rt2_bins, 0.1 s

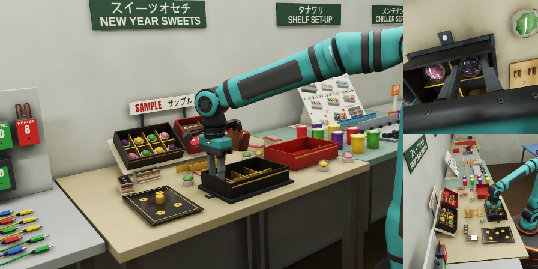R 405 369 886, 0 0 -100, 93 37 0, 37. Camera -618 602 1246, 96 -18 -22, -20 -98 -7

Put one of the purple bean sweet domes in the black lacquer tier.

0 128 128 128 128 128 128 179
